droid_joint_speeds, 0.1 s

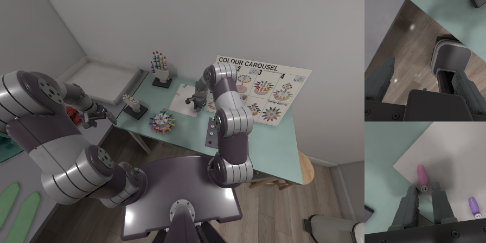R joints 1 45 20 81 0 34 59, 512 -192 24, 0 0 -100, 87 50 0, 24. L joints 27 6 30 99 0 45 -27, 379 352 183, 1 0 -100, 0 -100 0, 94. Torso joints 781. Base. Camera 9 -9 744, 50 -7 -86, -14 -99 0

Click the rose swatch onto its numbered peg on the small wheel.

[0.00, 0.00, 0.00, 0.00, 0.00, 0.00, 0.00, 0.75, 0.00, 0.00, 0.00, 0.00, 0.00, 0.00, 0.00, 0.00, 0.000, 0.000, 0.000, 0.00]
